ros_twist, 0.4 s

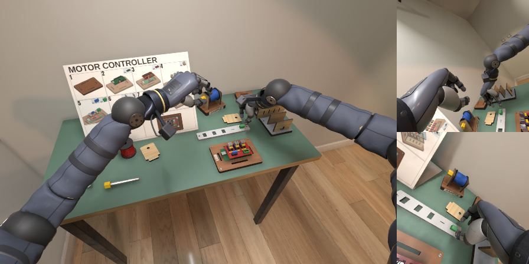R 633 -326 61, 3 1 -100, 100 3 3, 13, tips 15 27 125, 16 66 125, 7 43 74, -10 40 66, -21 39 59. L 563 -146 242, 35 -68 -65, -29 57 -76, 5, tips 15 -32 124, 15 -62 126, 6 -44 74, -10 -40 66, -21 -39 60. Base. Head -14 46. Camera 129 -19 558, 68 -16 -71, -23 -97 0

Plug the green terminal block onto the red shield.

right_twist: {linear: {x: -0.002, y: 0.004, z: -0.056}, angular: {x: -0.04, y: -0.06, z: 0.04}}
right_gripper: {position: 0.012}
right_thumb: {thumb_x: 0.000, thumb_y: 0.000, thumb_z: 0.000}
right_index: {index_x: 0.000, index_y: 0.000, index_z: 0.000}
right_middle: {middle_x: 0.000, middle_y: 0.000, middle_z: 0.000}
right_ring: {ring_x: 0.000, ring_y: 0.000, ring_z: 0.000}
right_little: {little_x: 0.000, little_y: 0.000, little_z: 0.000}
left_twist: {linear: {x: 0.000, y: 0.000, z: 0.000}, angular: {x: 0.00, y: 0.00, z: 0.00}}
left_gripper: {position: 0.005}
left_thumb: {thumb_x: 0.000, thumb_y: 0.000, thumb_z: 0.000}
left_index: {index_x: 0.000, index_y: 0.000, index_z: 0.000}
left_middle: {middle_x: 0.000, middle_y: 0.000, middle_z: 0.000}
left_ring: {ring_x: 0.000, ring_y: 0.000, ring_z: 0.000}
left_little: {little_x: 0.000, little_y: 0.000, little_z: 0.000}
cmd_vel: {linear: {x: 0.000, y: 0.000}, angular: {z: 0.000}}
head: {pan: 0.00, tilt: 0.00}
